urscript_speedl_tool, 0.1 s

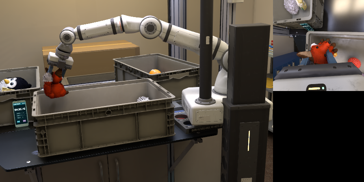R -409 362 1496, -42 90 9, 84 35 41, 47. Base. Camera 626, -1 28 96, 100 5 0

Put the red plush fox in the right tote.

speedl(in_tool([0.156, 0.157, -0.089, -0.03, 0.16, -0.55]), a=5)
rq_move(168)
set_base([0.000, 0.000, 0.00])
